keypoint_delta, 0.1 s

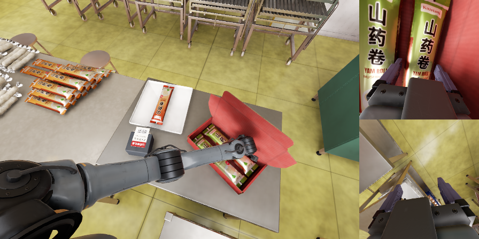R 537 660 -182, 0 100 0, 73 0 -68, 94. L 270 832 309, -4 95 30, 75 -17 64, 87. Base. Head 43 60. Camera 1667, 0 86 51, 100 0 0

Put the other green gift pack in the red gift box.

R493500509503498506506500509 L498488498503499504497501498 B500500500
